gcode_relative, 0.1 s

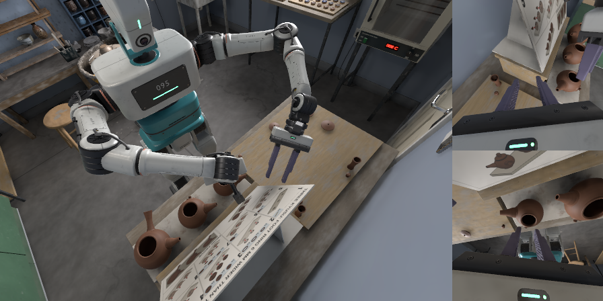R 445 10 159, -41 13 -90, -31 -95 0, 36. L 580 150 169, 29 -63 -72, -78 -59 21, 47. Base. Camera 758 -133 836, -48 27 -84, 60 80 -9

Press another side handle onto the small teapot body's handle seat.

T1 G91 G1 X0.1 Y0.0 Z-1.3
T2 G91 G1 X21.4 Y9.9 Z-7.2 A0.6 B-1.7 C-1.9 S46.7
